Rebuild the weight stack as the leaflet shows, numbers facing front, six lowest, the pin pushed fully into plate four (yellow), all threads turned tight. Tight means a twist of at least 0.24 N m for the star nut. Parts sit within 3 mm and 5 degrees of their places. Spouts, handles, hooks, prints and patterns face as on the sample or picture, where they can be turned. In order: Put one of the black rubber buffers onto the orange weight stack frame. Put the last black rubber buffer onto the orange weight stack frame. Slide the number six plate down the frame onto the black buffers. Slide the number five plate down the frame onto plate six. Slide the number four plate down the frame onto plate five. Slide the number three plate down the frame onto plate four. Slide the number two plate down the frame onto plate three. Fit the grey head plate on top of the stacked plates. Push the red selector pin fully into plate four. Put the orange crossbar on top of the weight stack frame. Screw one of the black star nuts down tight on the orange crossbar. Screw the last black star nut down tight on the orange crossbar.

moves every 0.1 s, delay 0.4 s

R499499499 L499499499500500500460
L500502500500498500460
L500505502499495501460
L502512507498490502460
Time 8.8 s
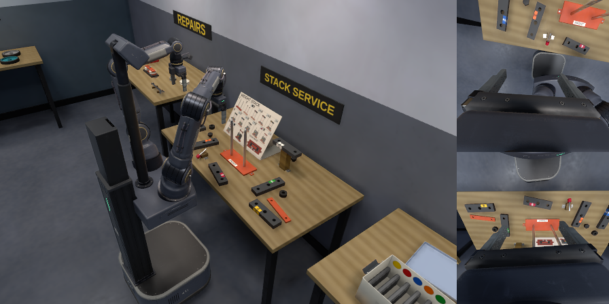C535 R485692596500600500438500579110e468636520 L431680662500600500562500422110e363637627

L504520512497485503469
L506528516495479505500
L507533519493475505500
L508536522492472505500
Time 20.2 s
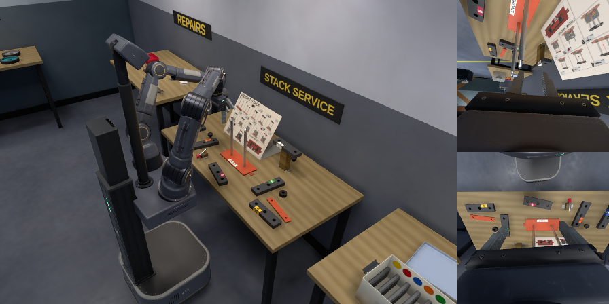C535 R485692596500600500438500579110e468636520 L504716662561566455559500581037e404650651

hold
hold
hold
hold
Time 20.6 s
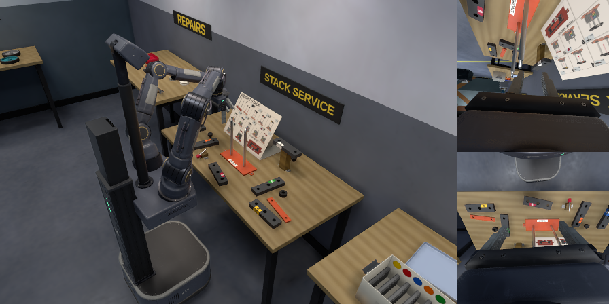C535 R485692596500600500438500579110e468636520 L504716662561566456559500581037e404650651

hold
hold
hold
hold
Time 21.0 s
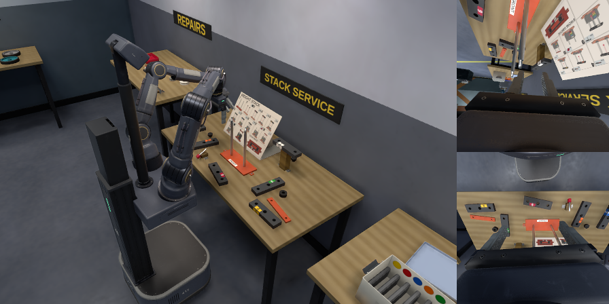C535 R485692596500600500438500579110e468636520 L504716662561566455559500581037e404650651

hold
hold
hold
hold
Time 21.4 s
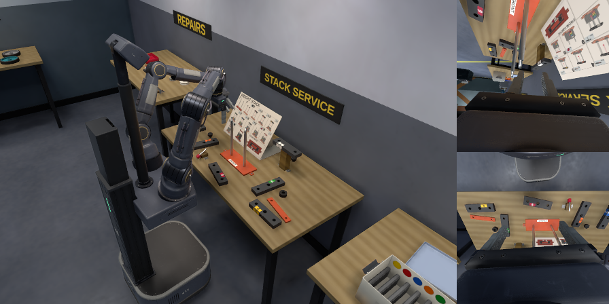C535 R485692596500600500438500579110e468636520 L504716662561566455559500581037e404650651

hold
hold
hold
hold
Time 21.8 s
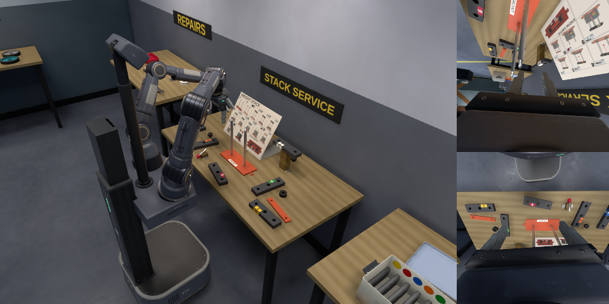C535 R485692596500600500438500579110e468636520 L504716662561566455559500581037e404650651

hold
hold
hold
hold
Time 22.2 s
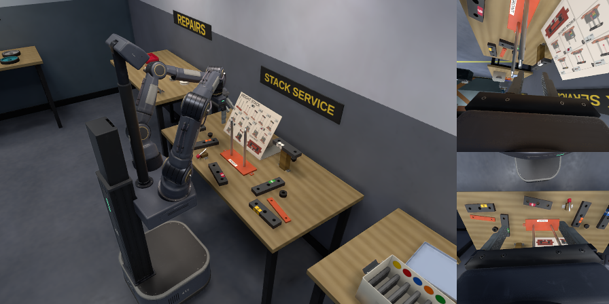C535 R485692596500600500438500579110e468636520 L504716662561566455559500581037e404650651

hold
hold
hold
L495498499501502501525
